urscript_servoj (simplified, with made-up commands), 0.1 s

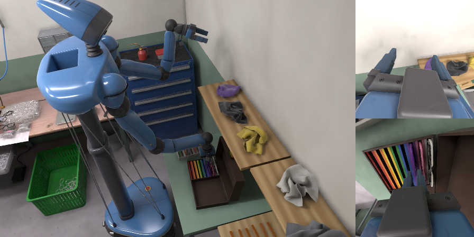R joints -4 15 68 0 -84 -78, 523 -183 81, 0 0 -100, 99 -13 0, 14. L joints 13 52 116 31 -102 -7, 676 234 743, 87 -32 -37, -35 -94 0, 94. Torso joints 801. Base. Camera 167 -1257 1463, 13 74 -66, 96 -26 -9
right: servoj([-0.0748, 0.2702, 1.1924, -0.0010, -1.4629, -1.3635])
right: rq_move(217)
left: servoj([0.2219, 0.9150, 2.0199, 0.5423, -1.7769, -0.1144])
left: rq_move(0)
set_torso([0.801])
set_base([0.000, 0.000, 0.0000])

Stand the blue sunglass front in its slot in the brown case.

right: servoj([-0.1196, 0.2464, 1.2703, -0.0011, -1.5187, -1.3231])
left: servoj([0.2228, 0.9149, 2.0200, 0.5431, -1.7770, -0.1144])
set_base([0.000, 0.000, -0.0001])
